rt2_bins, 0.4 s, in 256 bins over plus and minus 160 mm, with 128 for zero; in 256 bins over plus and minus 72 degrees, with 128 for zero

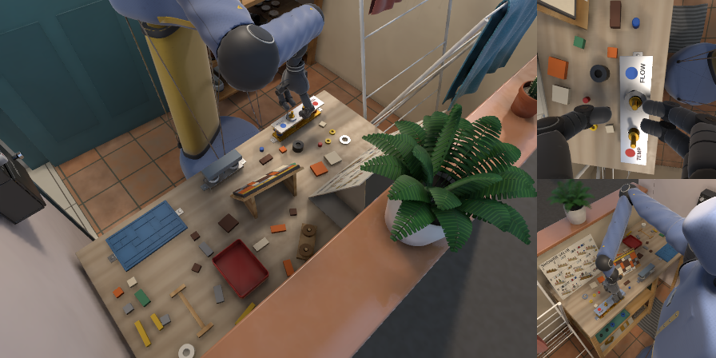R 497 -236 105, 10 -6 -99, -86 50 -12, 43, tips 0 -33 158, 15 32 159, -15 32 159. Base. Camera 721 -1112 1009, -19 51 -84, 93 36 1

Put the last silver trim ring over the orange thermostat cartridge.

0 190 134 125 130 131 90 177 128 128 128 128 128 128 128 128 128 128 128 128
